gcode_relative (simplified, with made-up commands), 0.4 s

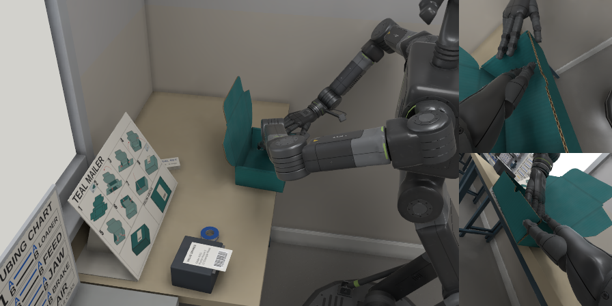R 399 -304 829, 36 32 -87, 51 72 48, 50, tips 70 87 87, 34 147 93, 6 157 98, -13 114 119, -32 102 103. L 420 -122 836, -3 13 -99, -21 97 13, 28, tips 55 -104 74, 27 -141 100, 5 -154 102, -18 -145 97, -40 -123 85. Base. Camera 172 1255 1901, 23 -78 -59, -96 -29 1

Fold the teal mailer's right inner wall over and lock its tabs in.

T1 G91 G1 X0.1 Y-0.2 Z1.0 A0.0 B0.0 C0.0 S47.5
T1 M100 (ring) 0.5 1.2 0.3
T2 G91 G1 X0.5 Y-14.5 Z-2.6 A0.2 B0.1 C0.1 S28.5
